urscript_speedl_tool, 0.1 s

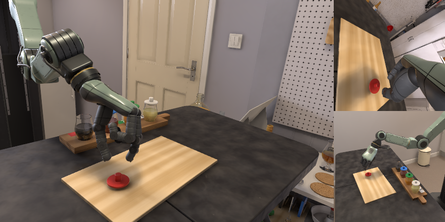R -89 275 486, 5 93 -36, 100 -4 2, 17, tips 20 31 148, 20 82 150, 8 53 89, -13 49 80. Camera 1293, 2 32 95, 100 -7 0

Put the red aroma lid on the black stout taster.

speedl(in_tool([-0.008, 0.001, -0.003, 0.00, 0.00, 0.00]), a=5)
rq_move(217)
set_thumb([0.000, 0.000, 0.000])
set_index([0.000, 0.000, 0.000])
set_middle([0.000, 0.000, 0.000])
set_ring([0.000, 0.000, 0.000])
